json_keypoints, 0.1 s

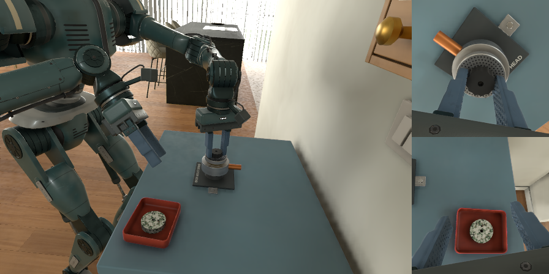R 467 -219 158, 66 1 -76, 41 -84 35, 72. L 523 -21 80, 1 0 -100, -71 -70 -1, 31. Base. Camera 717 -585 431, -33 82 -46, 91 40 6
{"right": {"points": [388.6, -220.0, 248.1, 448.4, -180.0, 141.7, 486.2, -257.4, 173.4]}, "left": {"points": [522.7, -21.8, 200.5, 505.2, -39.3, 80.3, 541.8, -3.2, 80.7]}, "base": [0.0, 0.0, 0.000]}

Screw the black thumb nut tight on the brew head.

{"right": {"points": [388.8, -219.8, 248.1, 448.6, -179.8, 141.7, 486.4, -257.3, 173.4]}, "left": {"points": [523.6, -21.8, 200.5, 508.4, -36.1, 80.0, 541.8, -3.7, 81.0]}, "base": [0.0, 0.1, 0.000]}
